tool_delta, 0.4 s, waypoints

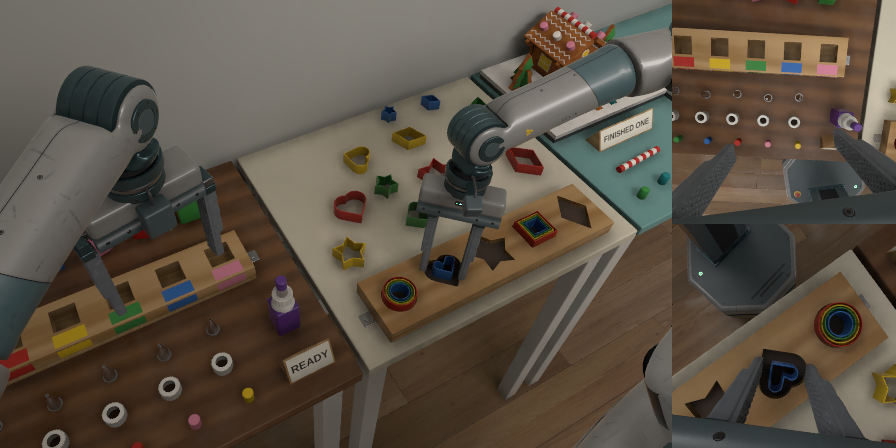R 198 820 577, -6 98 -20, -96 -1 26, 55. L -200 612 417, 0 100 0, 76 0 65, 128. Base. Camera 865, 1 78 63, 100 -2 0

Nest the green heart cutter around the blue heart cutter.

R497504482500499500500 L500500500500500500500 B500500500
